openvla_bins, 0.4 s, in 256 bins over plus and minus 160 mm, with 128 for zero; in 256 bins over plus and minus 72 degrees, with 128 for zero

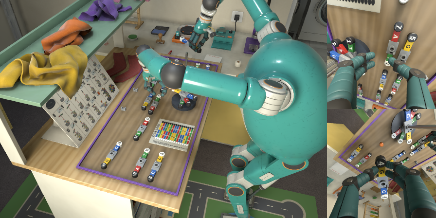R 163 -303 1373, -17 66 73, -80 35 -50, 13, tips 0 -15 145, 12 15 146, -12 15 146. L -25 -80 1365, 24 68 69, -95 4 29, 29, tips 0 24 145, 12 -22 146, -12 -22 146. Base. Camera 930, 0 -75 -66

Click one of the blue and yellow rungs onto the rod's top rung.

130 139 57 130 87 97 0 128 128 128 128 128 128 128 128 128 105 129 148 124 142 134 59 128 128 128 128 128 128 128 128 128 128 128 128
